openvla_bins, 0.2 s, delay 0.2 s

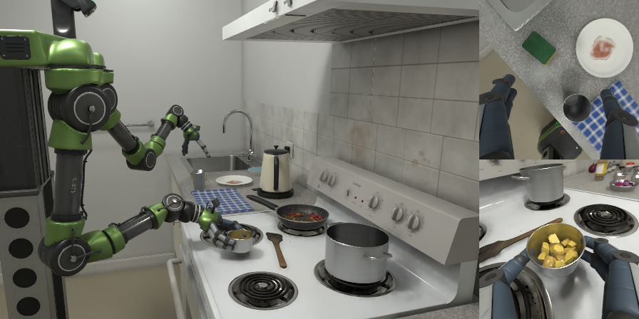R -8 253 1199, 80 49 -35, -48 18 -86, 69, tips 0 -47 145, 12 41 146, -12 38 147. L -227 -31 1975, 17 85 50, 87 10 -48, 126, tips 0 75 145, 12 -74 147, -12 -74 147. Camera 1467, 0 -98 -21

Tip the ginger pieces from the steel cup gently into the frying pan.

140 110 143 130 116 126 110 128 128 128 128 128 128 128 128 128 128 128 128 128 128 128 255 128 128 128 128 128 128 128 128 128
